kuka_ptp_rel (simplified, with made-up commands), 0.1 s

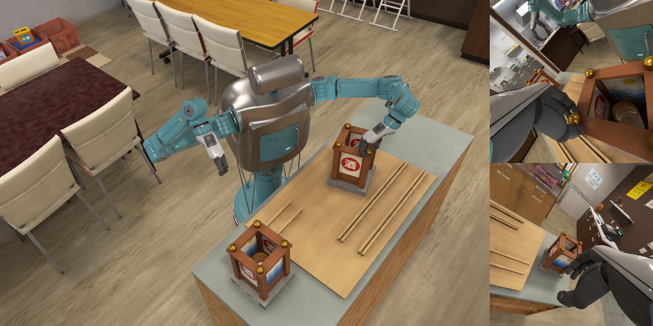R joints 140 76 -68 116 100 -109 42, 400 -359 1155, 0 0 -100, 100 0 0, 35, tips 15 22 124, 24 72 125, 7 71 125. L joints 119 47 -80 83 128 -89 -50, 523 200 1053, -1 0 -100, 6 100 0, 19, tips 15 -29 124, 24 -63 125, 6 -63 125. Torso joints 180. Base. Camera 1278 -567 2101, -65 22 -73, 42 90 -10

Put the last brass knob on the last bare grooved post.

R: PTP_REL {A1 0.02, A2 -0.09, A3 0.00, A4 -0.03, A5 -0.01, A6 -0.03, A7 0.05}
R: GRIP(34.7)
L: PTP_REL {A1 -0.64, A2 -3.73, A3 0.64, A4 -5.26, A5 0.78, A6 -6.47, A7 -8.63}
L: GRIP(3.3)
L: SET_thumb({thumb_x 1.1, thumb_y -0.3, thumb_z -0.1})
